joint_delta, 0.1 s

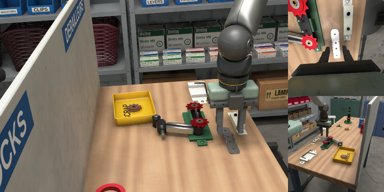R joints 30 35 48 124 -43 39 -42, 450 71 37, 0 0 -100, -100 0 0, 40. Torso joints 495. Camera 662 826 529, 0 -89 -46, -100 4 -6

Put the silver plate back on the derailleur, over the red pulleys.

R484514480502482484515500
